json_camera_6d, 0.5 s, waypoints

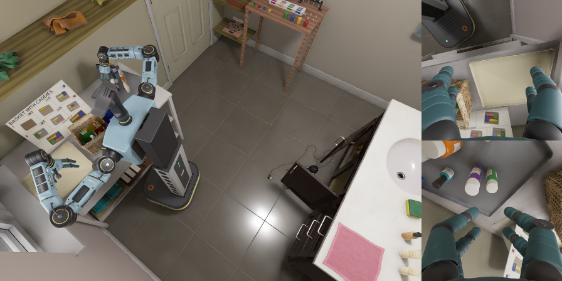R -748 -441 1636, -32 49 81, 21 87 -45, 36, tips 19 -26 131, 19 26 131, -19 26 131, -19 -27 131. L -806 170 1271, 0 41 91, -75 60 -27, 112, tips 19 66 131, 19 -66 131, -19 -66 131, -19 66 131. Base. Camera 2210, -3 -44 -90
{"right": {"position": [-0.748, -0.441, 1.636], "rotation": [0.924, -0.022, 0.381, 0.206, 0.869, -0.451], "gripper": 0.036, "thumb": [0.019, -0.026, 0.131], "index": [0.019, 0.026, 0.131], "middle": [-0.019, 0.026, 0.131], "ring": [-0.019, -0.027, 0.131]}, "left": {"position": [-0.806, 0.170, 1.271], "rotation": [0.656, 0.689, -0.308, -0.755, 0.599, -0.267], "gripper": 0.112, "thumb": [0.019, 0.066, 0.131], "index": [0.019, -0.066, 0.131], "middle": [-0.019, -0.066, 0.131], "ring": [-0.019, 0.066, 0.131]}, "base": [0.000, 0.000, 0.000]}

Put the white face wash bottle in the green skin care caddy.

{"right": {"position": [-0.727, -0.554, 1.702], "rotation": [0.864, -0.058, 0.501, 0.308, 0.846, -0.435], "gripper": 0.036, "thumb": [0.019, -0.026, 0.131], "index": [0.019, 0.026, 0.131], "middle": [-0.019, 0.026, 0.131], "ring": [-0.019, -0.027, 0.131]}, "left": {"position": [-0.806, 0.170, 1.271], "rotation": [0.646, 0.699, -0.307, -0.763, 0.591, -0.261], "gripper": 0.112, "thumb": [0.019, 0.066, 0.131], "index": [0.019, -0.066, 0.131], "middle": [-0.019, -0.066, 0.131], "ring": [-0.019, 0.066, 0.131]}, "base": [0.000, -0.001, 0.000]}
